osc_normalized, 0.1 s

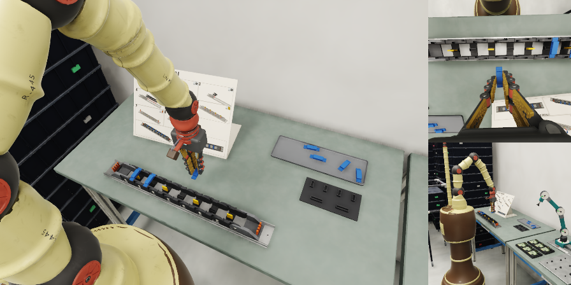R 451 20 110, 2 0 -100, -2 100 -1, 15. Base. Camera 37 -313 824, 56 35 -75, 45 -89 -8

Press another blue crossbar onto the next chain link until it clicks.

[-0.104, 0.143, -0.014, 0.004, 0.009, -0.012, 0.89, 0.000, 0.000, 0.000]
